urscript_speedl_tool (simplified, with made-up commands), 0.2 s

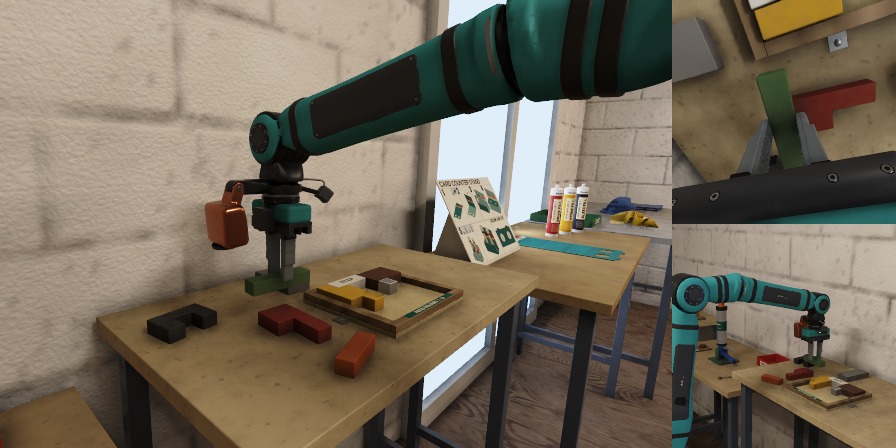R -92 199 645, -1 100 0, 69 1 -72, 28. Camera 1132, 0 17 98, 100 -3 0

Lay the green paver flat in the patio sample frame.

speedl(in_tool([0.159, 0.149, -0.004, 0.01, -0.02, -0.07]), a=5)
rq_move(254)
